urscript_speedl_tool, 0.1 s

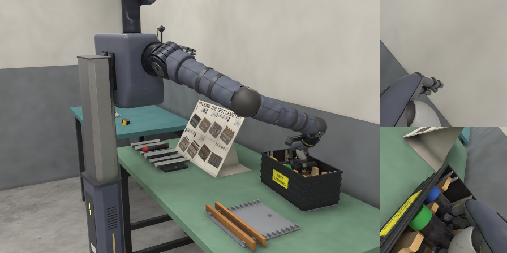R 418 527 1330, 20 98 7, -36 0 93, 30, tips 15 24 124, 24 69 126, 6 70 126, -10 43 56, -22 42 51. L 10 127 1992, 96 24 -16, -17 1 -99, 96, tips 15 12 123, 21 -106 124, 4 -106 125, -13 -107 122, -28 -104 102. Base. Camera 637, 0 26 97, 100 1 0

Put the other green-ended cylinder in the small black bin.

speedl(in_tool([0.006, -0.002, 0.035, 0.00, 0.00, 0.00]), a=5) # right
rq_move(215) # right
set_thumb([0.000, 0.000, 0.000]) # right
set_index([0.000, 0.000, 0.000]) # right
set_middle([0.000, 0.000, 0.000]) # right
set_ring([0.000, 0.000, 0.000]) # right
set_little([0.000, 0.000, 0.000]) # right
speedl(in_tool([0.000, 0.000, 0.000, 0.00, 0.00, 0.00]), a=5) # left
rq_move(0) # left
set_thumb([0.000, 0.000, 0.000]) # left
set_index([0.000, 0.000, 0.000]) # left
set_middle([0.000, 0.000, 0.000]) # left
set_ring([0.000, 0.000, 0.000]) # left
set_little([0.000, 0.000, 0.000]) # left
set_base([0.000, 0.000, 0.00])
